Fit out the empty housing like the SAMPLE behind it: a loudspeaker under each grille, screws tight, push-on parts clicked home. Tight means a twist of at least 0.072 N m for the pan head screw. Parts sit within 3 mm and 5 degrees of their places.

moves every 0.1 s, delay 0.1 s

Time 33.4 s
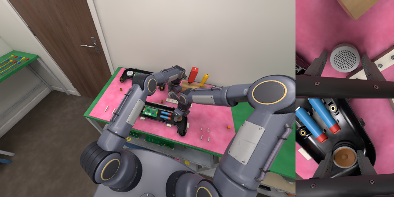C552 R548669339500600500573500569049e577554292 L545673391500600500547500412071e493589338

hold
R499501499500500500507 L500500499500500500476
hold
L499499499
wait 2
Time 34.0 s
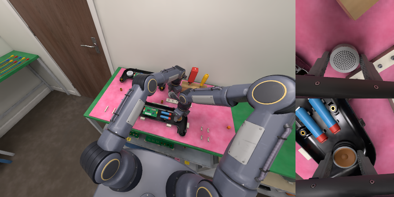C552 R548669339500600500573500569056e577554293 L545673391500600500547500412058e493589338

hold
R500493500 L500496499
R500484500 L500491499
R504481499501501500507 L495487496
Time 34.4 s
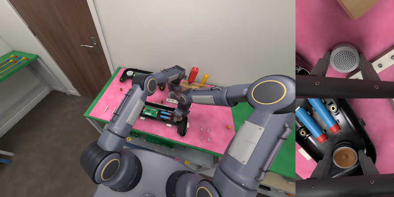C552 R548668339500600500573500569056e577553292 L545673391500600500547500412057e493589338

R512485500502504501500 L487486492
R525490501503508502513 L475486488
R540494504504513504500 L463486482
R547497506506516505500 L457487478
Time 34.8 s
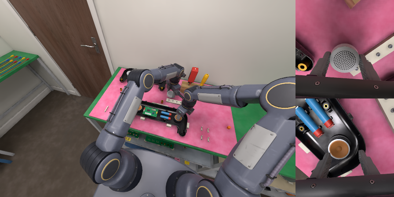C552 R554662339498600503577500564063e581550286 L540667388500600500547500412057e487580337

R549500508507516504500 L455488476
R548501511507516503500 L454489476
R548501515507516503500 L454490477
R549502519507516503500 L454492476
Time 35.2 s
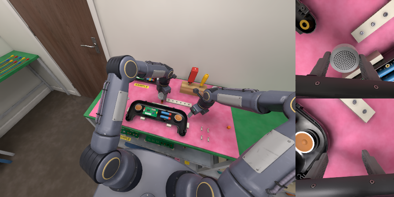C552 R575662343494599513590500543069e591550279 L521662379500600500547500412057e471562333

R548503522507517502500 L453493476
R546502524507517501500 L453494477
R543502527508516501500 L454497477
R543503531508516501500 L455501477
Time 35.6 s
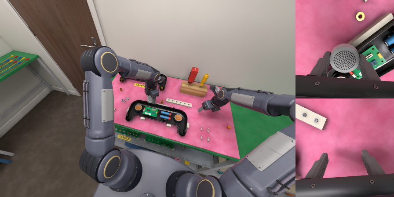C552 R596663352495597525598500520069e598555278 L501659369500600500547500412057e457552326

R540502534508516500500 L459505479
R538502537508516499500 L466509483
R535502539508516499500 L477512488
R532502541508516499500 L488510493
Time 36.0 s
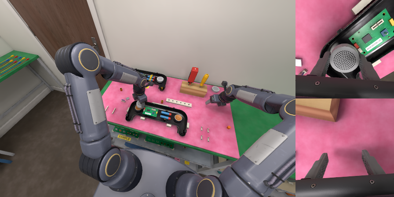C552 R614664367502593536600500495069e602563284 L483661361500600500547500412057e446547320

R531501543508517498500e497527525
R527500544508516498500e494529527 L499500499
R525501546508516497500
R521501546507516497500
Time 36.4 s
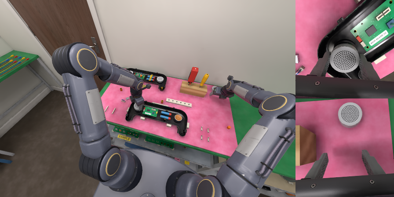C552 R628665386513589545596500471069e601574294 L480664359500600500547500412057e445547320

R517500543507515497500
R514499535506512497500
R508499523504508497500
R503499513502505498500
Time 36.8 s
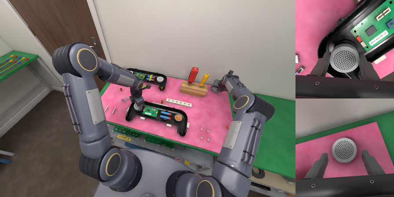C552 R637666404526583548587501451069e594590306 L480664359500600500547500412057e445547320

R500499505
hold
hold
hold
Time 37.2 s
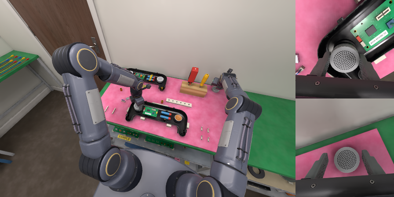C552 R638666408530582548585500447069e592595309 L480664359500600500547500412057e445547320

hold
L500500499
hold
L500500499
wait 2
L500503499499500502500
L500506499498500504500
L501506500497500506500
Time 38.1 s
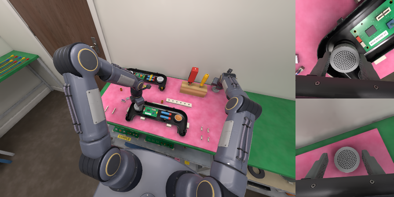C552 R638666408530582548585500447069e592595309 L480665359499600499547500412057e446547321

L501503500497500507500
L501503499498500505500
L500503499
L498502499
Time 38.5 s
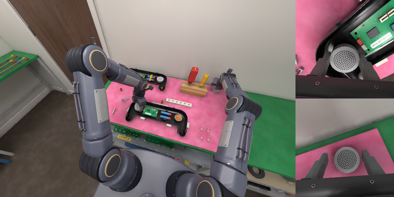C552 R638666408530582548585500447069e592595309 L481667359490599495547500412057e451550324

L498500498
L498500498
L498500498
L498501499501500497500
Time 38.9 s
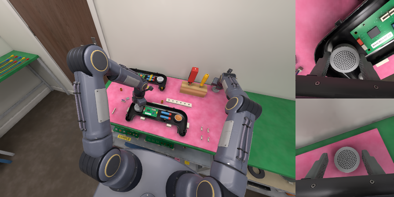C552 R638666408530582548585500447069e592595309 L480668359490599495547500412057e451550324

L499501499503500495500
L500501500504500494500
L500501500503500494500
L500500500502500496500
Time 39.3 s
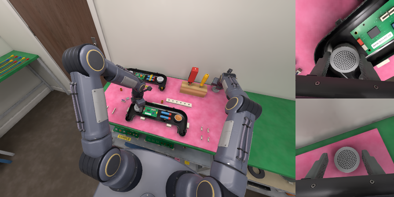C552 R638666408530582548585500447069e592595309 L480669359496600498547500412057e449549323

L500500499
hold
hold
hold
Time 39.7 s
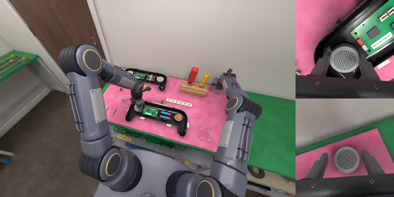C552 R638666408530582548585500447069e592595309 L480669359500600500547500412057e447549322

hold
hold
L500501499
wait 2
R501506498 L500505499
R503511498 L500508499
R502512498 L500511499
R501508499 L500513499
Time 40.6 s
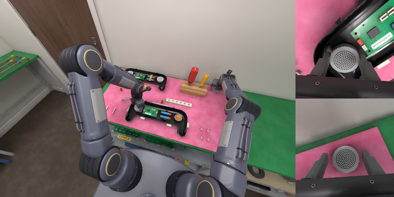C552 R639669407530582548585500447069e592597310 L480669359500600500547500412057e447549323

R500506500 L500514499
R499504500 L499514499
hold
R499499500
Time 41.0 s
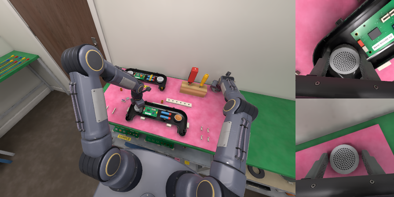C552 R639672408530582548585500447069e592600311 L480670360500600500548501412057e448550324

hold
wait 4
R499498500
hold
hold
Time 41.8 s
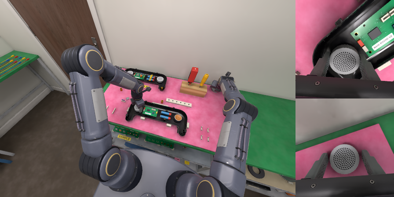C552 R639672408530582548585500447069e592600311 L480670360500600500548500412057e448550324

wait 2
L500506499
R499499500500500500477 L500502499500501500510
R499499499 L500501499500501500508
hold
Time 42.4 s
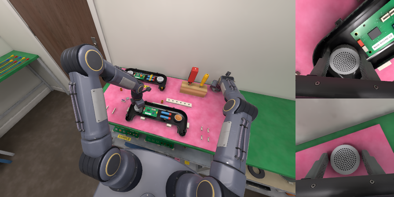C552 R639672408530582548585500447069e592600310 L480670359500600500547500412057e448549323

hold
L499499499
hold
R499498499 L499497499
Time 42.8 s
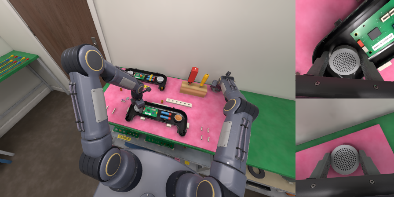C552 R639672407530582548585500447057e592599310 L480670359500600500547500412065e448550323

R499493499 L500486499
R499488497 L499476500500501500488
R497487490501497500500 L495479502500505499500
R494489481500494500500 L488488506500510499476
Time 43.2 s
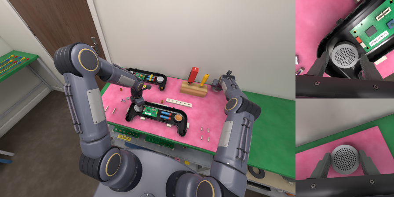C552 R639669407530582549585500448057e592597309 L480664359500600500545500411065e446547320

R488490470500490500500 L481495511500515500500
R483491460500486500500 L475498514500517501481
R479492455500484500500 L471500516500518500500
R476494454499484501500 L470501517500519500488
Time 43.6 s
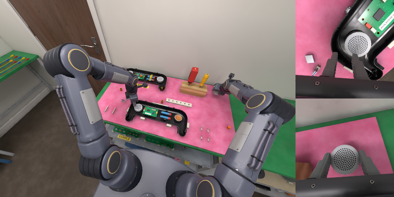C552 R633664393522582554593500463057e597579299 L471662364500600500524500403029e440547319

R472494454499483501500 L469503518500520500500
R470495455500483500500 L469505518500519500500
R467496456500483500500 L470506517500519500500
R464496459500483501500 L473507515501518500500
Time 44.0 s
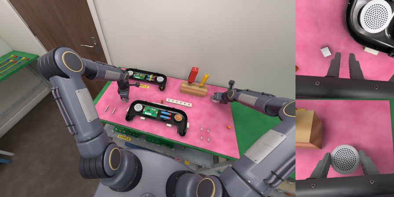C552 R621662374508582557599499486057e604565283 L458663373500600499496499400017e432551321

R462496462499483501500 L480506511501516500500
R460496464499483500500 L487505507500514500500
R457496467500483500500 L493503503500508500500
R455496469500483501500 L497501501501503500500
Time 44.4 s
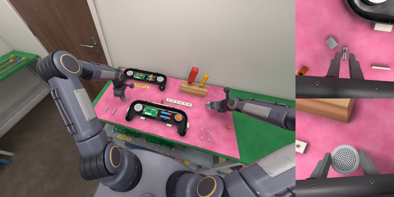C552 R604660358494582557599499512057e608559269 L451666377500600499473499404017e427555323

R454495473500484501500
R451496476500483501500
R449497480500483500500
R449497482500483500500
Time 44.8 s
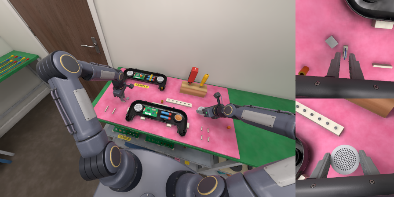C552 R584659347479582554593500536057e609556262 L450666378500600500472500404017e426556323

R449498485500484500500
R449499487499484501500
R449502490499484501500
R453506492500486500500
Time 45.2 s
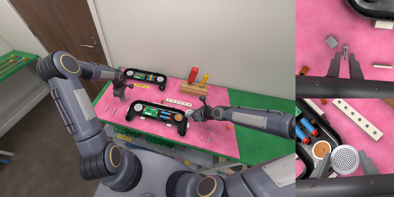C552 R561658341467582547582500558057e606554264 L450666378500600500472500404017e427556323

R465509495500489500500
R477511496500493500500
R490508498500497500500
R497503499
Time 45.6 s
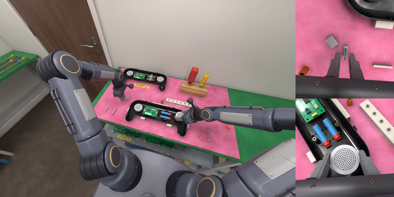C552 R548662339461582541573500569057e603556273 L450666377500600500472500404017e427556323

hold
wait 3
L501499499
R501500499
hold
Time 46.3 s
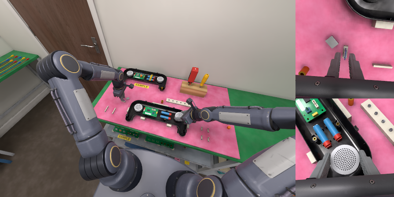C552 R548663340461582541573500569057e602556274 L450666377500600500472500404017e427556323

L500499499
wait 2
R498501499499500499500
R497503499498500497500
R497504500498500498500
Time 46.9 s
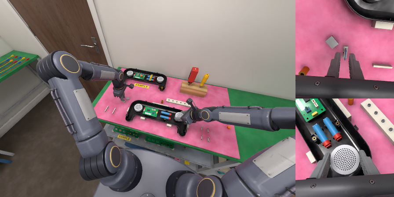C552 R548663340461583541573500569057e602556275 L450666377500600500472500404017e427555323

R499504500499500499500
R499505499497500497500
R499504500495500495500
R499503500496500496500
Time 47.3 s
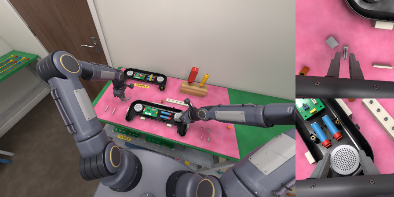C552 R547665340464585538573500569057e597554278 L450666377500600500472500404017e427555323

R500502499
R501502498
R501501497
R502500497
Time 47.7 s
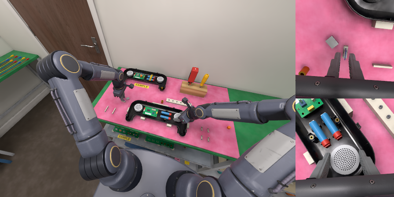C552 R547667340467588535573500569057e594554280 L450666377500600500472500404017e427555323

R502500497
R501501498502500502500
R500501499504500504500
R500501500505500505500
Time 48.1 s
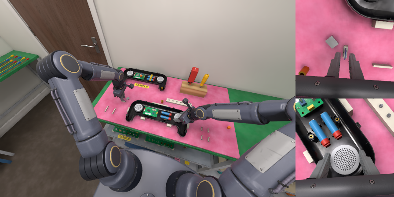C552 R547667339466587536573500569057e596554280 L451666377500600500472500404017e427555323

R500501500505500505500
R499500500504500503500
hold
hold
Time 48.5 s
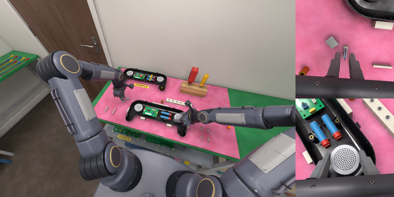C552 R547668340461582542573500569057e601558278 L450666378500600500472500404017e427555323

R500500499
hold
R500503499 L500504499500501500500
R500506499 L500509498
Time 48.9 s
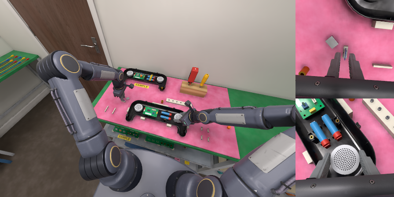C552 R547668340461582542573500569057e601558278 L450666378500600500472500404017e427556323

R500509499 L499509499500501500500
R500511499 L500507499
R500512499 L500505500
R500512499499500500500 L501504500
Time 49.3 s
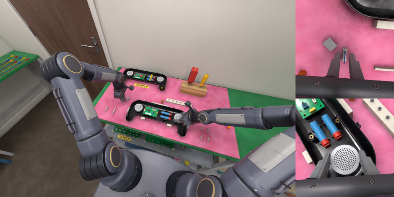C552 R547668340461582542573500569057e602558279 L450670378500600500471500404017e427558326

hold
hold
hold
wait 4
R500506498
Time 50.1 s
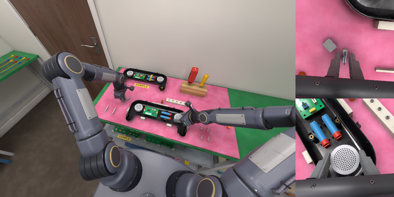C552 R547668340460581542573500569057e602559279 L451671378500600500471500404017e427558327

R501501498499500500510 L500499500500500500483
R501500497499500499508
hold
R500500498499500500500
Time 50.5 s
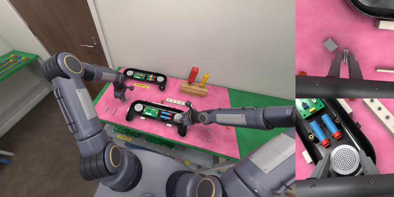C552 R547668339461582542573499569057e602558278 L450671377500600500471500404007e427558326

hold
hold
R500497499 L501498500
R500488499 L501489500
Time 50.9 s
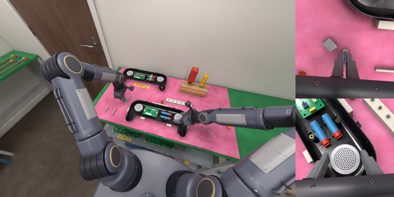C552 R547668339461582541573500569065e602558278 L450671377500600500471500404005e427558326

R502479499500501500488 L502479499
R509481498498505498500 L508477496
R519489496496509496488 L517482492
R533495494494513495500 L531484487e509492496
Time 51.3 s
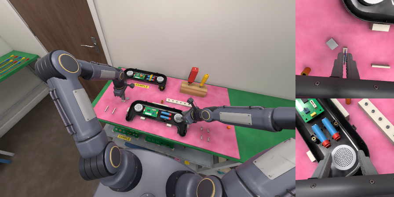C552 R550661339464584542576500565046e601554273 L453663377500600500471500404006e427554322

R545499492492516495489 L542486483
R551501491492517495500e499492485 L548490481
R551503491492516495500 L548495481
R550504490491517496500 L548500480
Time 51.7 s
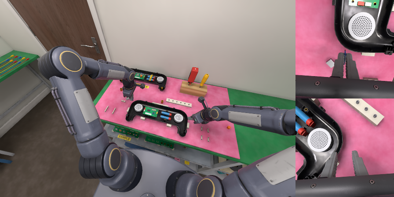C552 R569661336480590538589500545030e598548267 L471658370500600500471500404005e433550321

R550504490491517496500 L547503480
R549504490491516496500 L546505481
R550504490490517497500 L547506481
R548504490490517498500 L543507483
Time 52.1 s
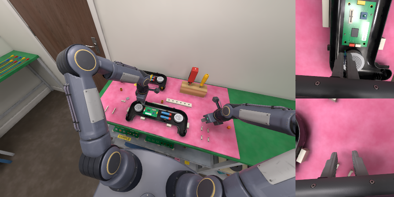C552 R591663331494596528598500522030e598547264 L492660361500600500471500404005e443550324

R548504489491516499500 L539507484
R548504489491516499500 L529507488
R548504489490517499500 L518506492
R543503490490516500500 L507503497
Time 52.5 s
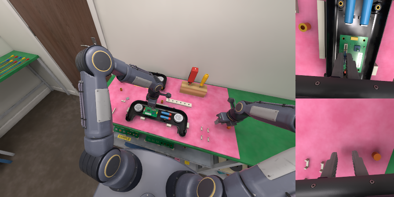C552 R613665327500599515600501496030e600550265 L507663355500600500471500404005e454552327

R537503491491515501500 L501500499
R528502493493513501500
R518501495494511501500
R508501497496506500500
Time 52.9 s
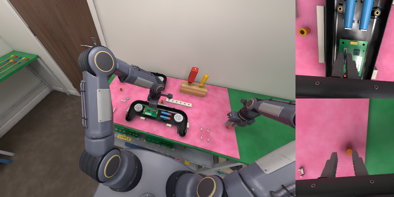C552 R627666323500600502597501475030e604554268 L508664355500600500471500404005e456553327

hold
hold
hold
hold
hold
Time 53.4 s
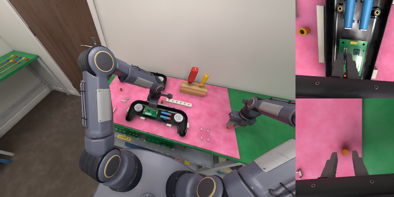C552 R629667323500600500596500472030e604556270 L508664355500600500471500404005e456553327

R498499499 L498500499
hold
hold
R499499500
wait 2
L499501499499501496500
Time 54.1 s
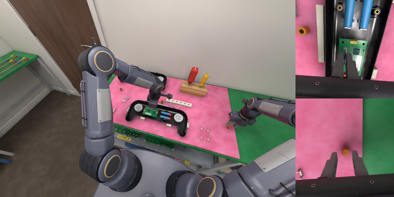C552 R628667323500600500596500472030e604555270 L507664355500600500471500404005e456553327

R499499499 L499502498498501492500
L499502498498501493500
L500502499
L500502500
